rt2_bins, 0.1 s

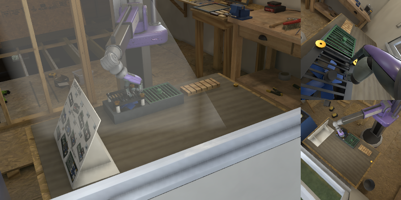R 744 -170 123, 0 0 -100, 0 100 0, 16, tips 15 21 122, 16 69 122, 6 36 87, -9 32 78, -18 32 70. Base. Camera 2174 -435 870, -85 20 -48, 27 96 -7

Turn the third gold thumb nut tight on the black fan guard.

0 130 131 128 128 128 128 201 128 128 128 128 129 129 128 128 128 128 128 128 128 128 128 128 128 128
